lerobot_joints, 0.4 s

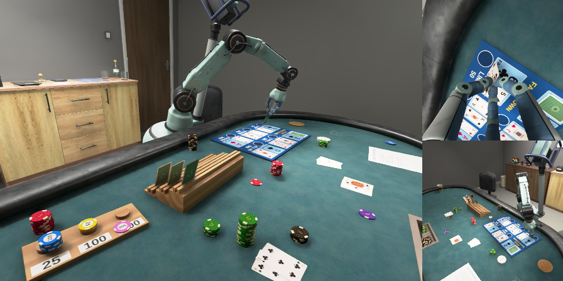R joints -48 25 86 4 72 50, 295 397 855, -29 3 -96, 95 -7 -30, 0, tips 0 -8 147, 6 5 147, -7 5 147. Torso joints 94. Base. Camera 774 -858 1148, -55 76 -35, 80 60 5
{"j1.pos": -47.8, "j2.pos": 24.5, "j3.pos": 85.5, "j4.pos": 4.4, "j5.pos": 71.9, "j6.pos": 50.4, "grip.pos": 0, "thumb_x.pos": 0.0, "thumb_y.pos": -8.0, "thumb_z.pos": 147.3, "index_x.pos": 5.9, "index_y.pos": 4.8, "index_z.pos": 147.3, "middle_x.pos": -7.3, "middle_y.pos": 5.0, "middle_z.pos": 146.7, "t1.pos": 94.3, "forward.pos": 0.0, "left.pos": 0.0, "turn_left.pos": 0.0}

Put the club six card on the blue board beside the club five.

{"j1.pos": -47.7, "j2.pos": 25.2, "j3.pos": 85.1, "j4.pos": 4.5, "j5.pos": 71.5, "j6.pos": 50.8, "grip.pos": 0, "thumb_x.pos": 0.0, "thumb_y.pos": -9.0, "thumb_z.pos": 147.3, "index_x.pos": 6.9, "index_y.pos": 5.8, "index_z.pos": 147.3, "middle_x.pos": -8.4, "middle_y.pos": 6.0, "middle_z.pos": 146.7, "t1.pos": 94.3, "forward.pos": -0.1, "left.pos": 0.0, "turn_left.pos": 0.0}
